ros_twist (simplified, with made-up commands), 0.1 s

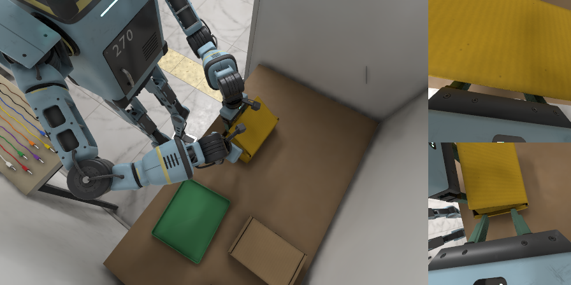R 502 -116 115, 10 48 -87, 98 -19 1, 49. L 465 2 72, 18 -3 -98, -18 -98 0, 90. Base. Camera 608 -405 876, -21 33 -92, 89 46 -4

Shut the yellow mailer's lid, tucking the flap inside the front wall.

right_twist: {linear: {x: 0.053, y: 0.029, z: 0.137}, angular: {x: 0.44, y: -0.11, z: -0.01}}
right_gripper: {position: 0.035}
left_twist: {linear: {x: 0.000, y: 0.000, z: 0.000}, angular: {x: 0.00, y: 0.00, z: 0.00}}
left_gripper: {position: 0.090}
cmd_vel: {linear: {x: 0.000, y: 0.000}, angular: {z: 0.00}}
